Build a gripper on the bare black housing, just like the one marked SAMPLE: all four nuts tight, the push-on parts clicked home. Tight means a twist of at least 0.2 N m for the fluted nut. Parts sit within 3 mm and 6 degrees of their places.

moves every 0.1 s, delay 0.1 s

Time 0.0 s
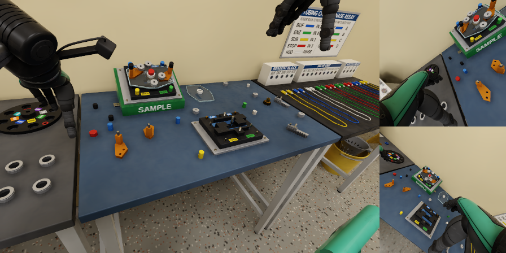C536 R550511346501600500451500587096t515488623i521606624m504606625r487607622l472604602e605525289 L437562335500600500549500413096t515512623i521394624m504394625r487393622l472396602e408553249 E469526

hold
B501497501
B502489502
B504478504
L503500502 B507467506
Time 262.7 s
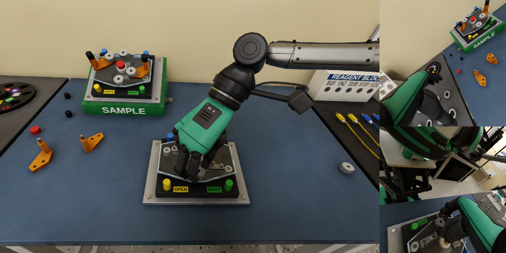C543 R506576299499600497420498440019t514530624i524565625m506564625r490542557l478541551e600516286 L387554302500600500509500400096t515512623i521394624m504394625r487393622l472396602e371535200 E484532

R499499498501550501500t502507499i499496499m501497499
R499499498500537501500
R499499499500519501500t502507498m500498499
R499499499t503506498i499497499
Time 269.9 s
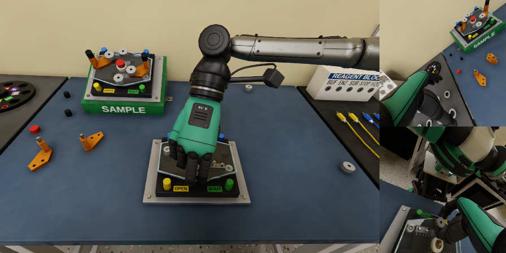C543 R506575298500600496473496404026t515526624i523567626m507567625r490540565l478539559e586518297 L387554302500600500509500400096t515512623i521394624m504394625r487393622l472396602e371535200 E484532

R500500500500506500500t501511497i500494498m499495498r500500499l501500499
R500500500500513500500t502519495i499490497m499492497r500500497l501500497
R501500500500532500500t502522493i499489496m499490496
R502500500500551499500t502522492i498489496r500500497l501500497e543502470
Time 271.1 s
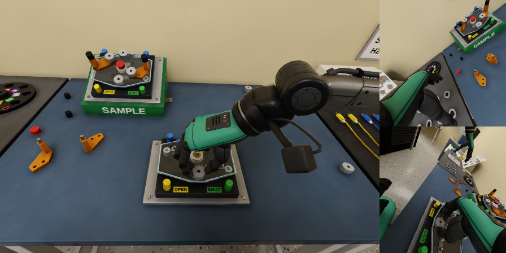C543 R505576298496600500401496512019t512529624i524564625m506563624r490541558l478540552e612523273 L387554302500600500509500400096t515512623i521394624m504394625r487393622l472396602e371535200 E484532

R500499499t504506499i499497499m500500501r499502500l500501500
Rt502509498i499495499m500498499
R500500500499499500500t501505499i500497499m500499499r500501500
R500500499499497500500t500500499i500500499r501499500l500499500
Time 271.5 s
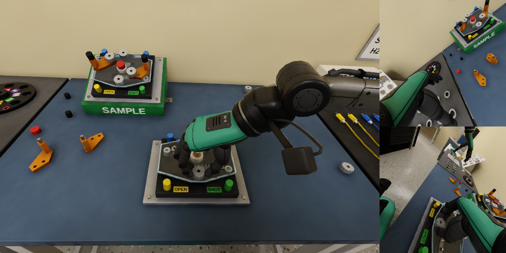C543 R505576298496600500401496512020t516529624i524564625m506564625r490542557l478541552e612523273 L387554302500600500509500400096t515512623i521394624m504394625r487393622l472396602e371535200 E484532

R500500499500487499500t500499500i500501500m500501500
R501501499500471499500t500498500i500502500m500502500
R501501500500456499500t500498500i500502500m500502500
R501501501500445500500t500497500i500503500m500502500e471493533
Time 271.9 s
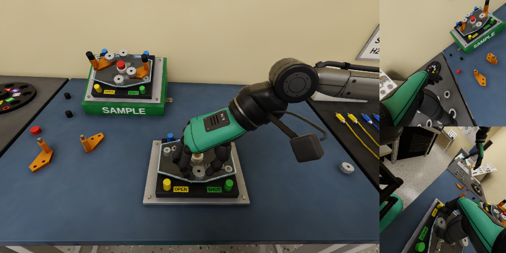C543 R506576298498600499401497485024t516527624i524566625m506566625r491541557l478541552e610522276 L387554302500600500509500400096t515512623i521394624m504394625r487393622l472396602e371535200 E484532

R500500501500439501500m500502500
R499500501500437501500e453493540
R499499501500450500500i500501500r500500501l501500501
R499499500500473499500r499500503l500500503
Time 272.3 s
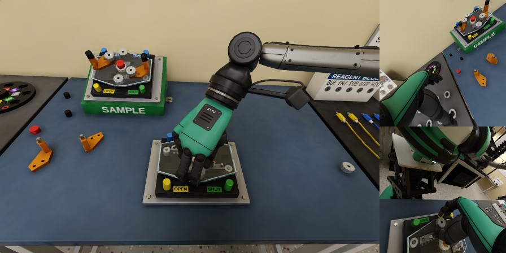C543 R506576298498600497445497417028t516525624i524568625m506569625r491541557l478540552e596520290 L387554302500600500509500400096t515512623i521394624m504394625r487393622l472396602e371535200 E484532

Rt499500500i500501500r499499503l500499503
hold
Rm500501500r500498504l501498503
Rl501499503
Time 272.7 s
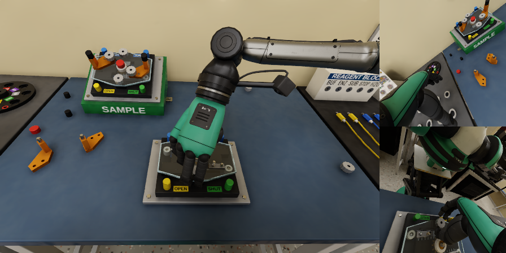C543 R506576298499600497457497410029t515524624i524569625m506569625r490540561l478539555e590519294 L387554302500600500509500400096t515512623i521394624m504394625r487393622l472396602e371535200 E484532

Rr500500502
R500501501r500500502l501500502
hold
Rr500500502
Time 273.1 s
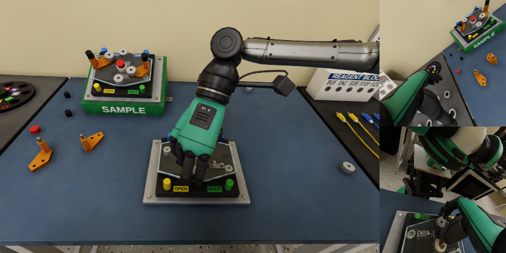C543 R506576298500600497457497410030t515524624i524569625m506570625r490539564l479538558e590519294 L387554302500600500509500400096t515512623i521394624m504394625r487393622l472396602e371535200 E484532

Rr500501501l500501501
Rr500501501
Rt500502500i500498500m500498500
Rt500504500i500495500m500496500
Rm500496500
R500500500500501500500t500504500i500495500m500496500
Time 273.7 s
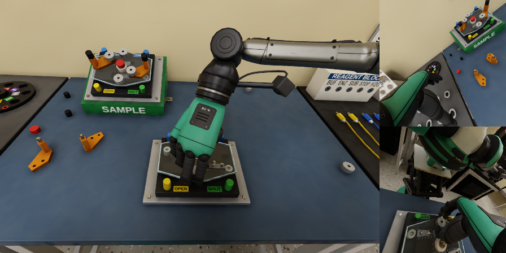C543 R506576298500600497457497410026t515526624i524567625m506568625r490540566l479539560e590519294 L387554302500600500509500400096t515512623i521394624m504394625r487393622l472396602e371535200 E484532

R500500500500502500500t500503500i499500500m500501500
R500500500500503500500t500506499i499496499m500497499
R500500500500505500500t502522492i498488496m500489495r500500498l500500498
R500499500500514500500t504537483i497480493m499481492r500500497
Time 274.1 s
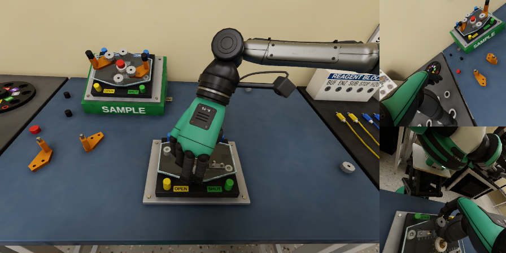C543 R506576298499600497454497411022t515529624i524565626m506566625r490540566l479539560e591519294 L387554302500600500509500400096t515512623i521394624m504394625r487393622l472396602e371535200 E484532

R500499500500524500500t505540479i497478491m499479490r500500497l501500497e520501486
R500499499500530501500t505540479i497477490r500500497
R500499499500531501500m500479490r500500497l501501497
R499499499500531500500t509539479i495479491r500500497e522501481
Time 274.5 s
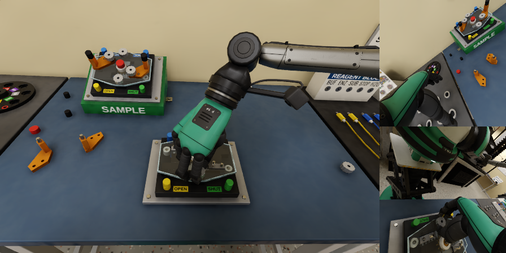C543 R506576298499600497431497428016t512532623i525562625m506564624r490540563l479539557e597520289 L387554302500600500509500400096t515512623i521394624m504394625r487393622l472396602e370535200 E484532

R499499500500530500500t511537481i495482493m498479490r500500497l500500498
R499499500500530500500t513534484i495484494m496482492r500501497l500500498
R500499501500531501500t516531486i496486495l500500498
R499499500500531500500t517527489i496487496m500485494r500501498l500501498
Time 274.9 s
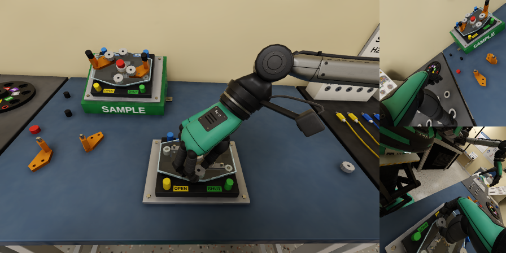C543 R506576298498600498407497463014t507533623i526561624m505564625r490540559l479540554e606521281 L387554302500600500509500400096t515512623i521394624m504394625r487393622l472396602e371535200 E484532

R498499500501529500500t518525490i496488495m500487494r500501498e512501484
R499499498500519500500t517523492i497486495m500490496l500501499
Rt517521493i496487496m500495498r499501499l500501499
Rt516520493i497486495m500499500r499501499
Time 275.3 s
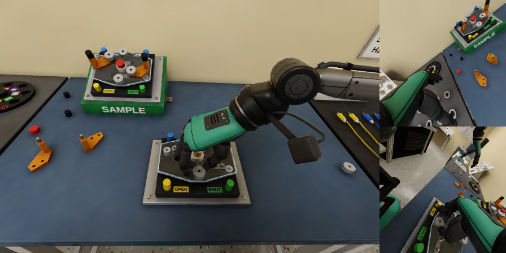C543 R505576299496600499400496499013t509532623i524563625m505558622r490542557l478541552e611522274 L387554302500600500509500400096t515512623i521394624m504394625r487393622l472396602e371535199 E484532

R500499495
Rt513515496i498489497m500499500
Rt504505499i499497499
R500499495500499499500t500499500i500501500m500500499
Ri500502500m500501500
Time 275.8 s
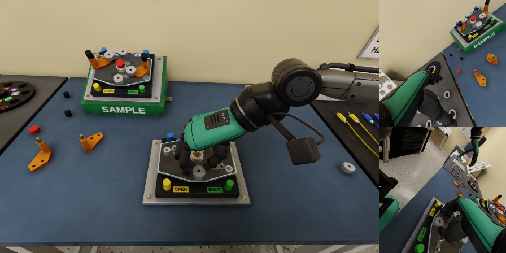C543 R505576299496600499400496500015t509531623i524564626m505559623r490542556l478542551e611522274 L387554302500600500509500400096t515512623i521394624m504394625r487393622l472396602e371535200 E484532

Rt502499500i500502500m500502500
R501500497t502499500i500503500m500502500
Rt503495500i500505500m500506500r500499502l500499501
Rt506494500m501509501
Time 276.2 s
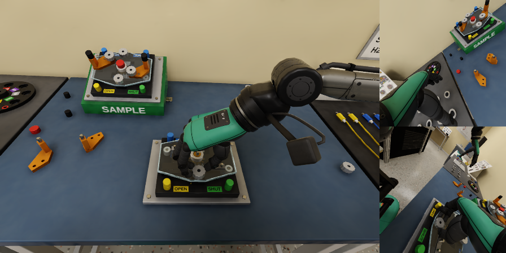C543 R505576298496600500400496500021t508528624i524566626m505561624r490542556l478542551e611522275 L387554302500600500509500400096t515512623i521394624m504394625r487393622l472396602e371535200 E484532

Rt506495501m501510502r500499506l501498505
R500500499500497500500t504499501i500499500m501504502r500499504l501499503
R500500500500493500500i500499500m500500501l501498504
R501500501500482500500m500498500r500500502l501499503
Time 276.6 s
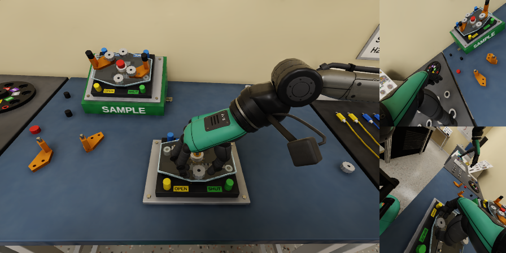C543 R505576298497600499400497498033t514522624i524570626m506572625r490541561l478540555e611522275 L387554302500600500509500400096t515512623i521394624m504394625r487393622l472396602e371535200 E484532

R501500501500463499500t500501500r500500502
R501500501500455500500r500500502
R499500501499469501500r500500502l500500502
Rr500500502
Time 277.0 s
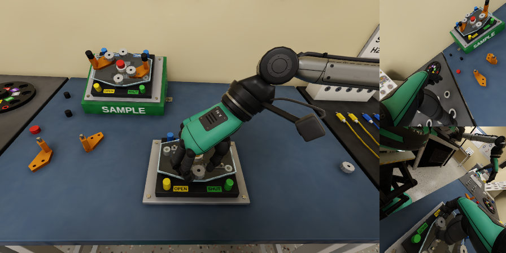C543 R506576298498600498410497457031t515524625i524569626m506570625r490540563l479539558e605521282 L387554302500600500509500400096t515512623i521394624m504394625r487393622l472396602e371535200 E484532

Rr500500502
R501499499
hold
Rt500502500i500498500m500499500
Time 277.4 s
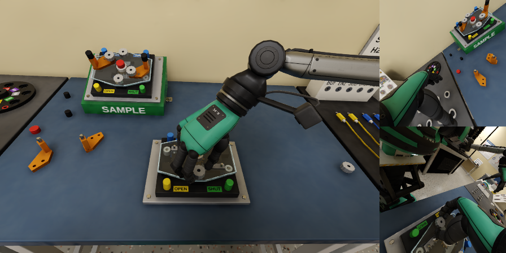C543 R505576298497600497415496448030t515524625i524569626m506570625r490540566l479539559e603521284 L387554302500600500509500400096t515512623i521394624m504394625r487393622l472396602e371535200 E484532

Rt500505500i500494500m500495500
Rt500505500m500495500
Rt500505500i500494500m500495500
R500500500501501500500t501500500i500499500m500495500
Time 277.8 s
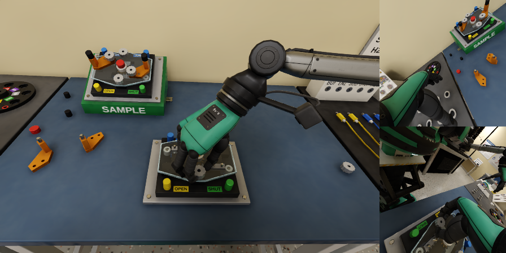C543 R506576298497600497414496448023t515527625i524566626m506566626r490540566l479539559e603521284 L387554302500600500509500400096t515512623i521394624m504394625r487393622l472396602e371535200 E484532

R500500500501503499500t501512497i499493498m500494498r500500499l500501499
R501500500500504500500t503529489i498485494m500487494r500500497l501501498
R501500500500511500500t505540481i497479491m499482490l501500497
R501500499500521500500t505531487i497484494m499486493r500500497l501500497
